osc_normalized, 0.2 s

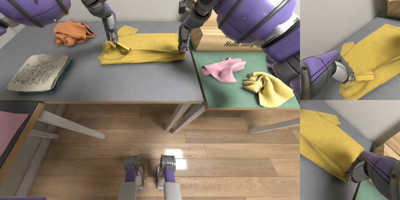R 623 -149 56, -23 -3 -97, 97 11 -23, 0, tips 15 40 125, 21 52 126, 4 51 125, -13 47 121. L 634 154 96, -13 -1 -99, -99 -5 13, 0, tips 14 -39 125, 21 -51 126, 4 -50 125, -12 -47 122. Base. Head 0 62. Camera 188 0 361, 47 0 -88, 0 -100 0

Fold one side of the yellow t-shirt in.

[0.027, 0.001, -0.031, 0.002, 0.068, -0.036, 1.00, 0.000, 0.000, 0.000, 0.000, 0.000, 0.000, 0.000, 0.000, 0.000, 0.000, 0.000, 0.000, 0.100, 0.002, -0.049, 0.000, 0.057, 0.029, 1.00, 0.000, 0.000, 0.000, 0.000, 0.000, 0.000, 0.000, 0.000, 0.000, 0.000, 0.000, 0.000, 0.000, 0.000, 0.000, 0.000, 0.000]
